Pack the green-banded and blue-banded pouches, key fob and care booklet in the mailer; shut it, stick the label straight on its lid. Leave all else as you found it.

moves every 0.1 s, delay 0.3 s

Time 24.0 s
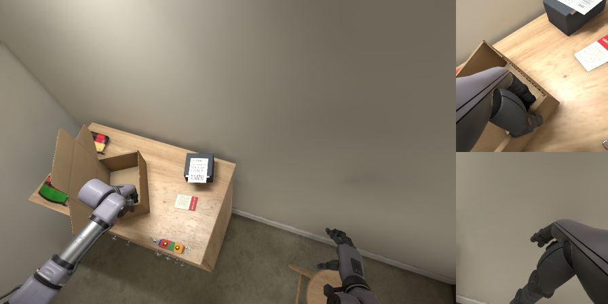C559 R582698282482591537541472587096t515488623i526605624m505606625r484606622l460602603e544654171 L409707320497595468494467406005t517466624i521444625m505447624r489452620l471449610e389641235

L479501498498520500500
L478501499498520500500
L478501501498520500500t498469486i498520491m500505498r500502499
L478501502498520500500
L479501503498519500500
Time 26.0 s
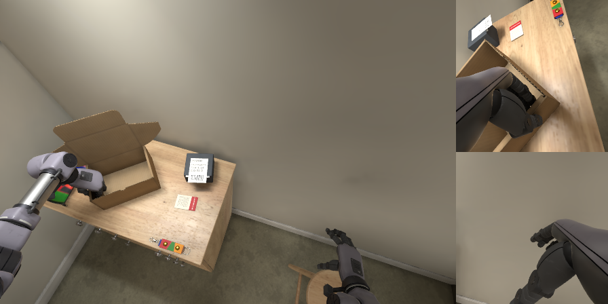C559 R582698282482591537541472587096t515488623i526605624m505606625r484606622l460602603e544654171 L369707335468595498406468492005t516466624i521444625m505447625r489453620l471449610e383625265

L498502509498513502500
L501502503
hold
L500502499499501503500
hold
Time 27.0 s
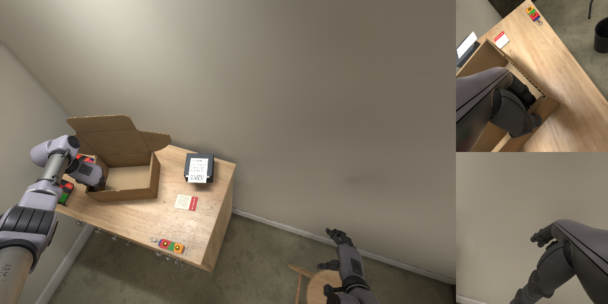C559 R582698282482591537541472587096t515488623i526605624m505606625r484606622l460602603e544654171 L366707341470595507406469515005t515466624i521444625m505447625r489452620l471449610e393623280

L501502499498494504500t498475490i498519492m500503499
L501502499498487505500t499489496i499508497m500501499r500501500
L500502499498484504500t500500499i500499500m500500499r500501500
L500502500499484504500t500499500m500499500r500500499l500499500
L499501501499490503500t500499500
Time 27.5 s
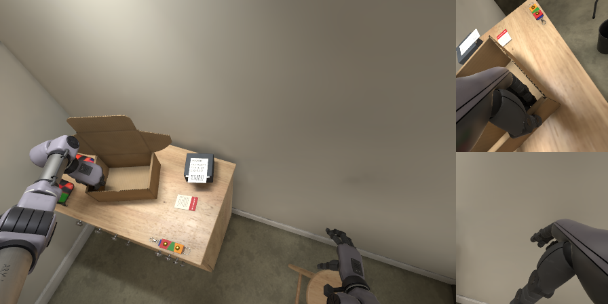C559 R582698282482591537541472587096t515488623i526605624m505606625r484606622l460602603e544654171 L366707341467594503406467507006t515467624i521445625m505446625r489451621l471449610e393624279

L500501500i500498500m500498500r500499500l500498500
Lt500498499i500497500m500497500r500499500l499497500
Lt500501499i501492500m500492500r499493501l499496500
Lt501505499i501490500m500489501r499484501l497488500
Lt501510500i501488500m500487501r498479501l497485500
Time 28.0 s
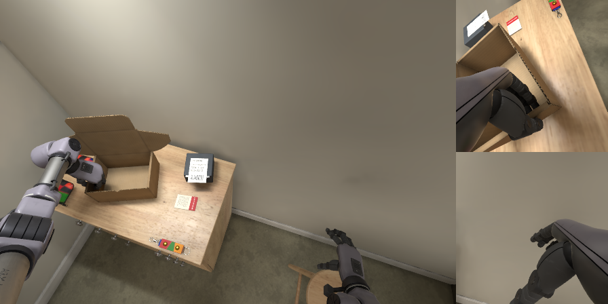C559 R582698282482591537541472587096t515488623i526605624m505606625r484606622l460602603e544654171 L366707341464593497407464494012t515471625i521443625m505444624r489449620l471447610e392625277

Lt501510500i501491500m500490501r499489500l497487500
Lt500505500m500494500r499492500l498492500
Lt500499500m500497500r500497500l499494500
L499500500t500495501i500501501m500503500r500501500l501503500
L496499502501498499500t500494500i500504500m500505500r500505500
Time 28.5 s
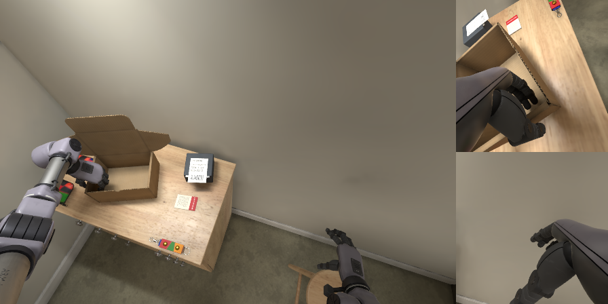C559 R582698282482591537541472587096t515488623i526605624m505606625r484606622l460602603e544654171 L366707341464593496407464493036t516480624i523429625m505429625r487430621l467431610e392625277

L493499503502497498500t500495500i500505500m500505500l501504500
Lt500495500i499506500m500505500r500505500l501504500
L499499501500500499500i500505500m500505500r500505500l501506500
L500500500t499497500i499505500m500505500r500505500l501506500
L500500500t499496500i499506500m500505500r500505500l501506500
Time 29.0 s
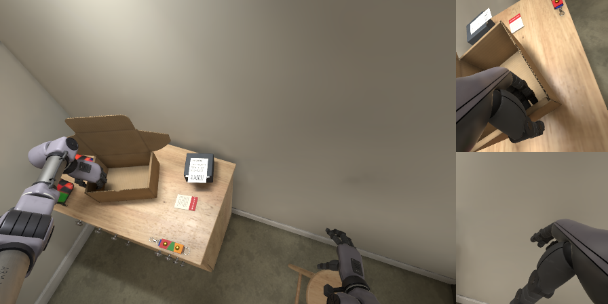C559 R582698282482591537541472587096t515488623i526605624m505606625r484606622l460602603e544654171 L364707342466594497407466490025t516474624i522433625m505434625r487433621l468433610e392623279

Lt500496500i499505500m500505500r500505500l501506500
Lt500496500i499506500m500500499r500505500l501506500
Lt500495500i499506500m500498500r500505500l501507499
L500500500t500495500i499506500r500505500
L503500497500504500500t500499500i500503499m500500501r500505500l500501500
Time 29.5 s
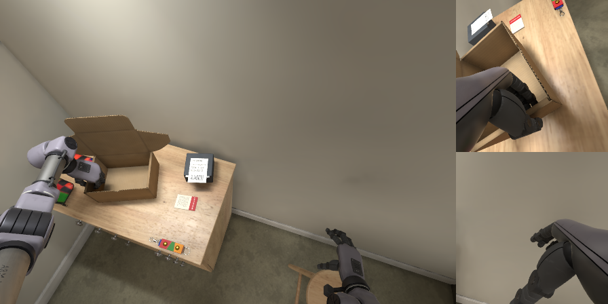C559 R582698282482591537541472587096t515488623i526605624m505606625r484606622l460602603e544654171 L364707342466594497406466491013t515469624i521441626m505440625r488441622l470443610e392623279

L508500493500508500500t501487496i499508497m500504499r500502499
L511501490500510500500t503475490i499514494m500508497r500503499
L512501490500512500500t504467484i498519491m500509496r500504499
L510500494500513500500t503470486r500503499
L507500497500513500500t503470486i498523490m500505498r500503499l500501500
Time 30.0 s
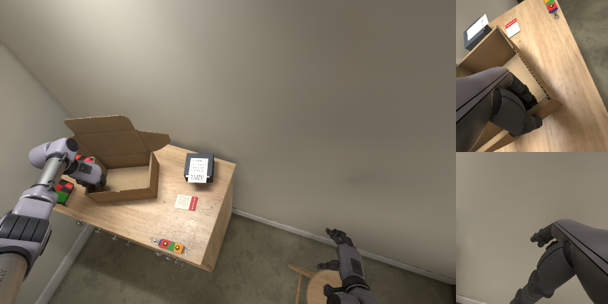C559 R582698282482591537541472587096t515488623i526605624m505606625r484606622l460602603e544654171 L367707340466594500406466499007t515465624i521443626m505442624r489446621l471446610e390625274

L503500500r500503499
L501500500500503501500
hold
hold
hold
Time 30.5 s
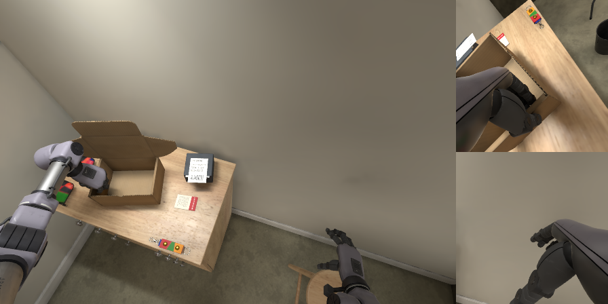C559 R582698282482591537541472587096t515488623i526605624m505606625r484606622l460602603e544654171 L370707338467594506407467514005t516464624i521442626m505444624r489448621l471447610e389627271

hold
L500501500500495502500t501484494i499512496m500503499r500501499
L500501501499490502500t500501500i500501500m500501500r500501500
L500501501499487502500i500499500m500499500r500499500l500499500
L500500501500488502500
L500500500500492502500t500499499i500498500m500498500r500499500l500498500
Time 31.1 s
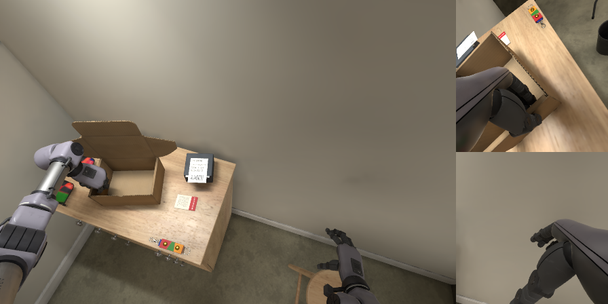C559 R582698282482591537541472587096t515488623i526605624m505606625r484606622l460602603e544654171 L370707338467594504406467510006t516465624i521442626m505444624r489448621l471447610e389627271

Li500498500m500498500r500499500l500498500
Lt501502499i501495500m500495500r500495500l499495500
Lt500507500i501491500m500491501r499488500l498490500
Lt500512500i501489499m500488501r498482500l497486500
Li501491499m500489501r499490500
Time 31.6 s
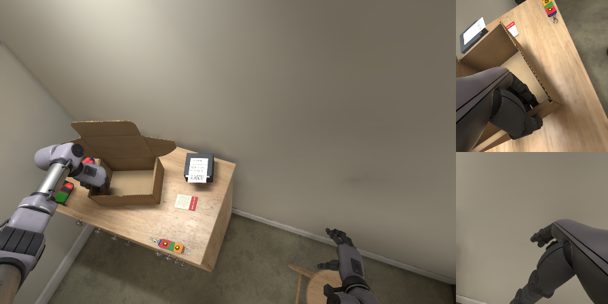C559 R582698282482591537541472587096t515488623i526605624m505606625r484606622l460602603e544654171 L370707338465594498406465497012t515468624i522440626m505442624r489445621l470445609e388627270

Lt500505500m500494500r499493500l498492500
Lm500498500l499495500
L500498500t500499501
L499485501
L499471501501500499500
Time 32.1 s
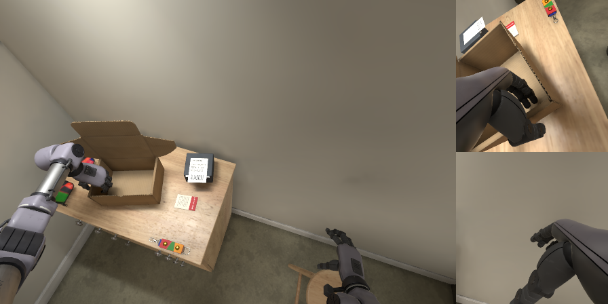C559 R582698282482591537541472587096t515488623i526605624m505606625r484606622l460602603e544654171 L370707338465593498407464497036t515479624i523428625m505428625r487429621l467429610e388627270

L498463500
L500467499500499499500
L501479499
hold
L500500500
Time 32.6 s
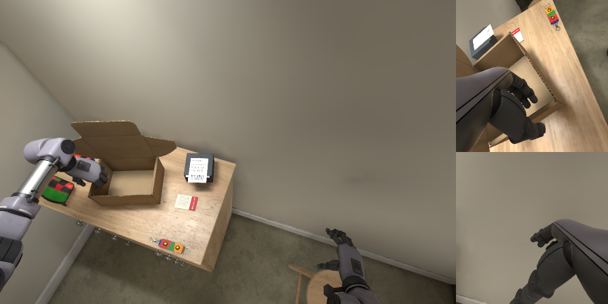C559 R582698281482591537541472587096t515488623i526605624m505606625r484606622l460602603e544654171 L370694338465594499406465496035t516478625i523428625m505428625r487428621l467427610e378620265

hold
hold
hold
Lt499504500i500495501m500504498r500501500
Lt499514501i501485502m500516487r501511495l501506499
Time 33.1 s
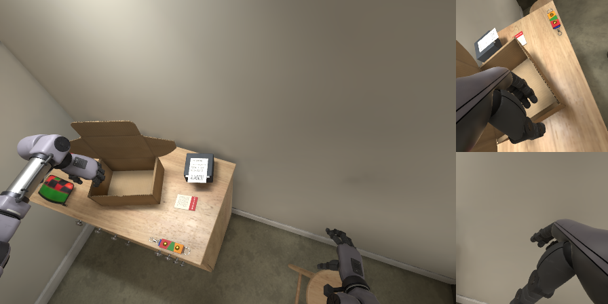C559 R582698282482591537541472587096t515488623i526605624m505606625r484606622l460602603e544654171 L370692338466594499406466496035t516478625i523428625m505428625r487428621l467427610e377619265

Lt499525500i502478501m500524471r502529475l505524489
Lt500527498i502474498m500523457r502531455l507535470
Lt501521497r501518457l505527455
Li501490498m500502482r500505473
Lm500500492r500499489
Lr500500494l500500495
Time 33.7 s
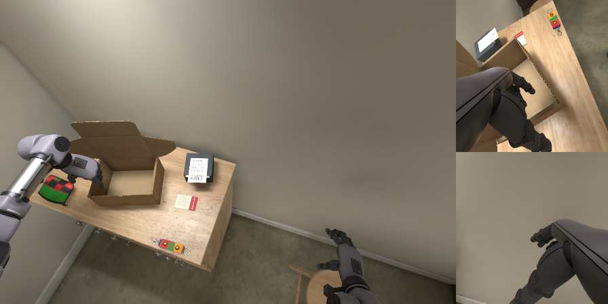C559 R582698282482591537541472587096t515488623i526605624m505606625r484606622l460602603e544654171 L370692338466594499406466496061t515504624i525401626m505455587r489460586l473459589e377619265

Ll500499496
Ll500499497
hold
L504499501500498499500t500492502i500502501
L513496507502492498500t500489502i500506501
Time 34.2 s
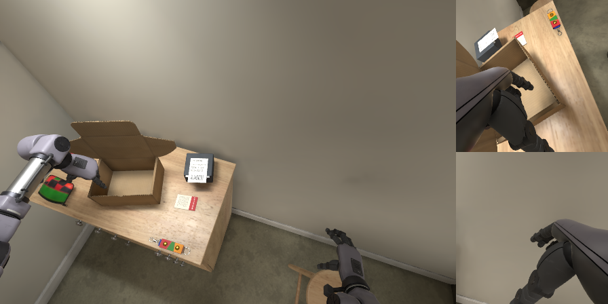C559 R582698282482591537541472587096t515488623i526605624m505606625r484606622l460602603e544654171 L370692338466594499406466496071t515512623i526395625m505456574r489460567l473463560e377619265

L523493511503485497500i499509501
L530492509504482497500t500494500i499510500
L533494505504482497500t500496500i500504500
L536495500504482497500t500497500i500504500
L540496496504482496500t500494501i500506501r500500499
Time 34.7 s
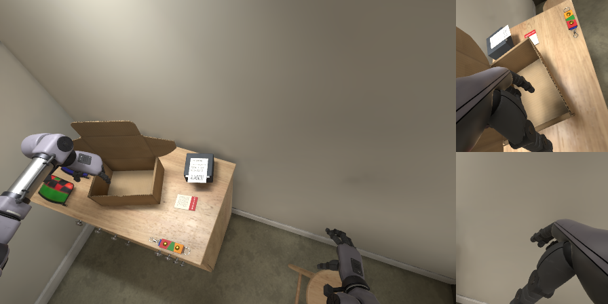C559 R582698282482591537541472587096t515488623i526605624m505606625r484606622l460602603e544654171 L377690341469595497407469481057t515502625i525403626m505456574r489460566l473463559e377619264

L543497491504482496500t499500500i500500499r500499500
L545498489504482496500t499500500i500501500
L546500486504482496500t500493500i500507500m500500499r500500499l500500499
L547503485504482495500t500502499i500501500r500501500
L548505483504482495500t500502500m500500501l500500501
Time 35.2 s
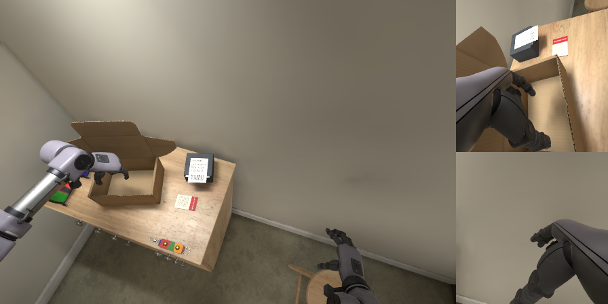C559 R582698282482591537541472587096t515488623i526605624m505606625r484606622l460602603e544654171 L400688339476597494418477447050t515498625i525409625m505456574r489460566l473463559e373621253

L547507484504482496500m500500501r500500501l500500501
L546510484503482496500t500501500
L545512485503482496500
L543515488504482496500
L540518491504482496500
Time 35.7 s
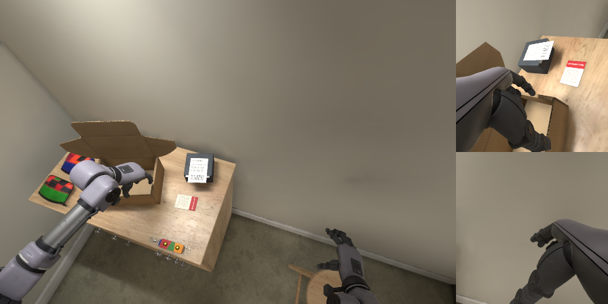C559 R582698282482591537541472587096t515488623i526605624m505606625r484606622l460602603e544654171 L422690332484599495436486425050t515498625i524410626m505456575r489460566l473463560e382634243

L537522494503482496500
L534525497503482496500
L530528503504482497500
L526532508504482497500
L522535513504483496500
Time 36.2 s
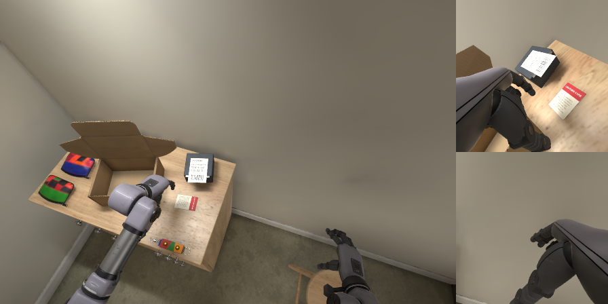C559 R582698282482591537541472587096t515488623i526605624m505606625r484606622l460602603e544654171 L444699327494600497463495407049t515498625i524410626m505456575r489460567l473463560e413652229

L517533515503485496500
L509521510502491498500
hold
hold
hold
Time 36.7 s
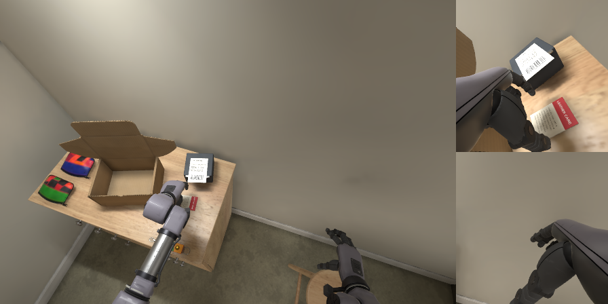C559 R582698282482591537541472587096t515488623i526605624m505606625r484606622l460602603e544654171 L456715332501600501492501400049t515498625i524410626m505456575r489460567l473463560e436656228

hold
hold
L499500500
hold
L499500500
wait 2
L500509500500499500500
L500517500500498501500
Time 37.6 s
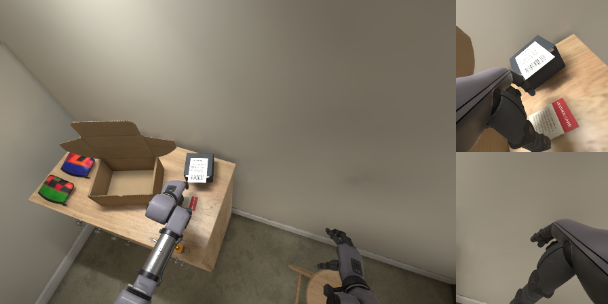C559 R582698282482591537541472587096t515488623i526605624m505606625r484606622l460602603e544654171 L455716332501600502493502400049t515498625i524410626m505456575r489460567l473463560e437656229

L501522499500498501500
L501520499500498500500
L500512499
L500504500
hold
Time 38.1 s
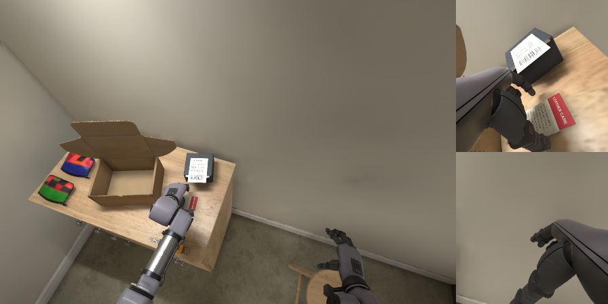C559 R582698282482591537541472587096t515488623i526605624m505606625r484606622l460602603e544654171 L455723332500600502495502400049t515498625i524410626m505456575r489460567l473463560e438656230

hold
hold
hold
L501500500
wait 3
L500501500
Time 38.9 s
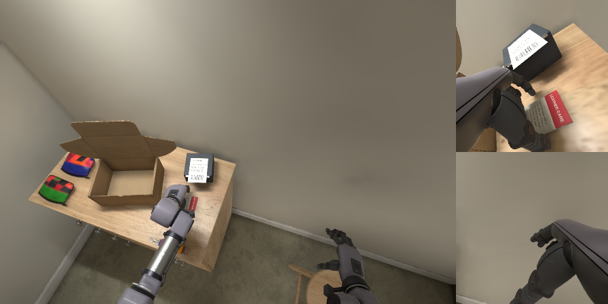C559 R582698282482591537541472587096t515488623i526605624m505606625r484606622l460602603e544654171 L456725332500600502496502400049t515498625i524410626m505456575r489460567l473463560e439656230

L500503500
L500504500
L500504500500500501500
L500504500
L500500499500500500500
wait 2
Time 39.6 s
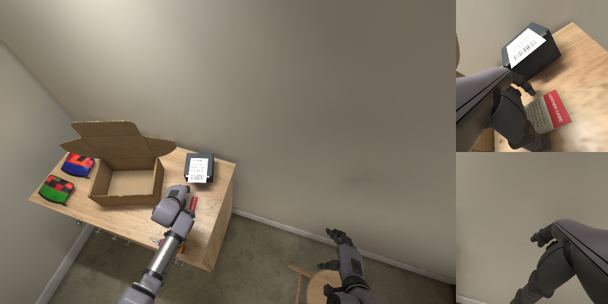C559 R582698282482591537541472587096t515488623i526605624m505606625r484606622l460602603e544654171 L456726332500600502496502400050t515499624i524410626m505456575r489460567l473463560e439656231

hold
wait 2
L500499500t500498500i500503500
L500498500t500496500i499506500
Lt500496500
Lt500496500i499505500
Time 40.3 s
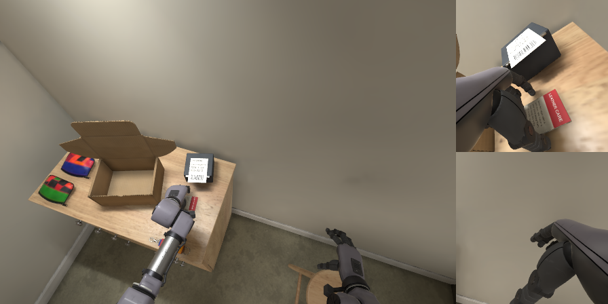C559 R582698282482591537541472587096t515488623i526605624m505606625r484606622l460602603e544654171 L456726332500600502496502400049t515498624i524410625m505456575r489460567l473463560e439656231

Lt500496500i500505500
Lt500496500i500505500
Li500505500
Lt500497500i500505500
Li500505500
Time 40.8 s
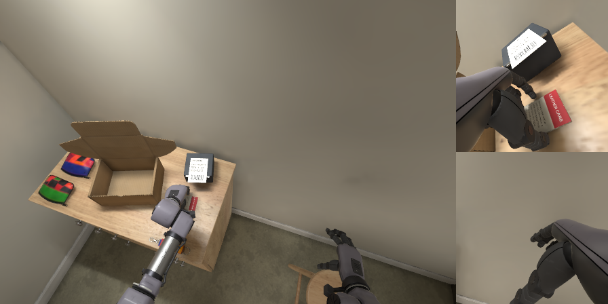C559 R582698282482591537541472587096t515488623i526605624m505606625r484606622l460602603e544654171 L456725332500600502496502400039t515492624i524419626m505456575r489460567l473463560e439656230

Lt500497500i500505500
Lt500499500i500502500r500500499
Lt500494500i499506499m500500498r500500498l500500498
Lm500500497r500500497
Lt500492499i499507499m500500497r500500497l500500497
Lt500492499i499507499m500500497r500500497
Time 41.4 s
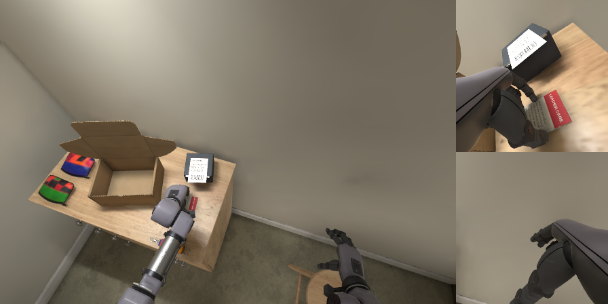C559 R582698282482591537541472587096t515488623i526605624m505606625r484606622l460602603e544654171 L456725332500600502496502400034t515490625i523425626m505456575r489460566l473463560e439656230

Lt501491499i500508499m500500497r500500497l500500498
Lt501493500i500508499m500500497r500500497l500500498
Lt501492499i499509498m500500497l500500498
Lt501491499i499511498m500500497r500499498l500499498
Lt501489499i499512497m500500497r500499498l500499498
